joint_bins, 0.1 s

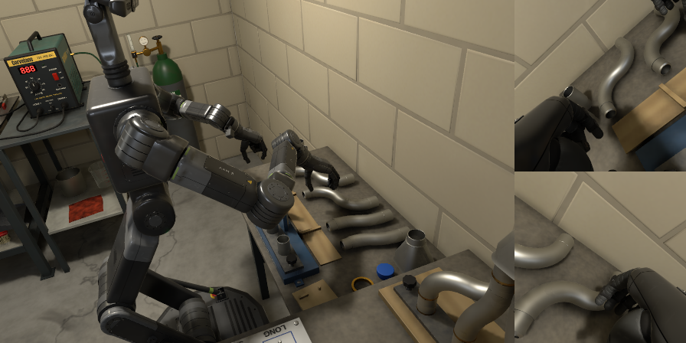R joints 51 22 -73 91 19 -79 71, 512 -59 99, 0 -2 -100, 100 -8 0, 51, tips 15 15 124, 21 80 125, 4 81 125, -13 82 122, -27 84 109. L joints 26 52 -56 131 17 -78 62, 362 185 126, 0 1 -100, -100 7 0, 26, tips 15 -18 124, 15 -75 125, 6 -43 75, -10 -40 66, -21 -39 60. Torso joints 368. Base. Camera 69 -1062 876, 19 82 -53, 94 -31 -13

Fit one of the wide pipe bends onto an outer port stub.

130 117 124 115 122 137 128 141 128 128 128 128 128 128 128 128 128 128 128 128 128 128 128 128 128 128 128 128 128 128 69 128 128 128 128 128 128 128 128 128 128 128 128 128 128 128 128 128 128 128
